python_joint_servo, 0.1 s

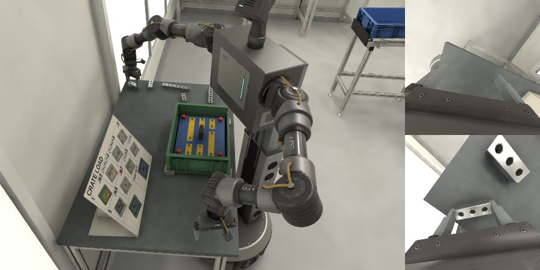R joints 68 70 -119 46 -46 25 50, 349 -764 25, 0 1 -100, -48 88 1, 75. L joints 94 59 -124 121 -63 -13 -139, 390 390 112, 0 0 -100, 96 -30 0, 110. Torso joints 873. Base. Camera 702 826 1096, -35 -64 -68, -90 44 5
right.servo_j([1.194, 1.217, -2.070, 0.807, -0.805, 0.444, 0.879])
right.gripper.move(0.075)
left.servo_j([1.646, 1.024, -2.158, 2.103, -1.093, -0.222, -2.428])
left.gripper.move(0.110)
torso.move(0.873)
base.move(0.000, 0.000, 0.000)

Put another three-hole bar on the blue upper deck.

right.servo_j([1.267, 1.257, -2.069, 0.860, -0.871, 0.406, 0.851])
right.gripper.move(0.065)
left.servo_j([1.646, 1.025, -2.158, 2.103, -1.092, -0.222, -2.429])
